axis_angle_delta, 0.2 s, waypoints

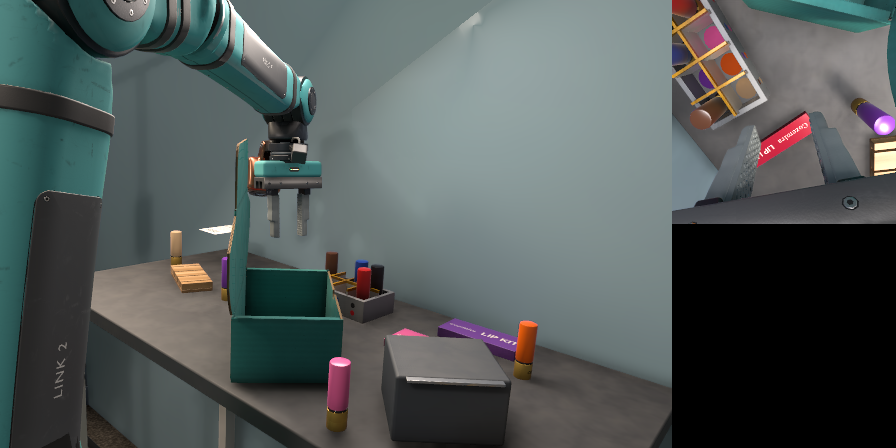R 637 274 129, -4 -10 -99, -95 32 0, 42. Base. Camera -28 -395 329, 75 63 -19, 65 -76 6

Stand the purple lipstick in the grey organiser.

position: -6.7 5.8 -1.2; rotation: -0.33 0.17 -0.93 12.7
base: 0.0 0.0 0.0
